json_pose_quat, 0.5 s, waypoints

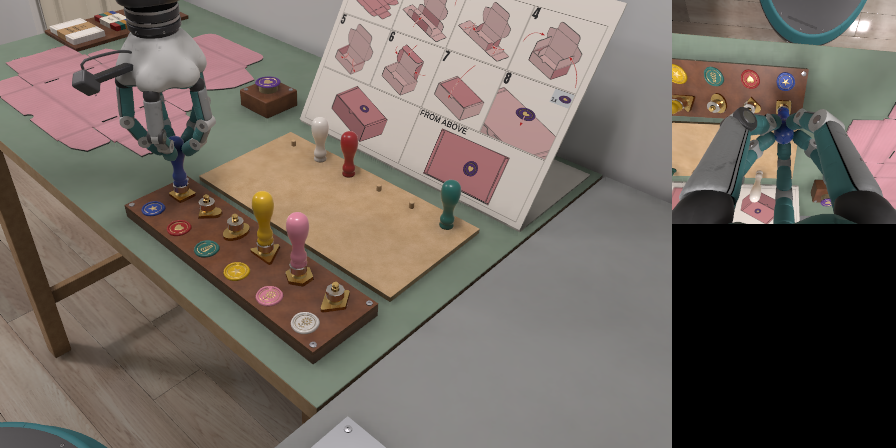R 462 -30 101, 1 1 -100, 60 80 1, 22, tips 0 -19 146, 17 -6 146, 11 15 146, -11 16 147, -19 -5 146. Camera 248 -753 527, 43 67 -61, 85 -53 1
{"arm": {"position": [0.462, -0.030, 0.101], "rotation": [0.001, 0.314, 0.949, 0.006], "gripper": 0.022, "thumb": [0.000, -0.019, 0.146], "index": [0.017, -0.006, 0.146], "middle": [0.011, 0.015, 0.146], "ring": [-0.011, 0.016, 0.147], "little": [-0.019, -0.005, 0.146]}}

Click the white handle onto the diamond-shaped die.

{"arm": {"position": [0.487, -0.030, 0.135], "gripper": 0.035, "thumb": [0.000, -0.025, 0.146], "index": [0.024, -0.008, 0.146], "middle": [0.015, 0.021, 0.146], "ring": [-0.015, 0.021, 0.147], "little": [-0.023, -0.006, 0.145]}}
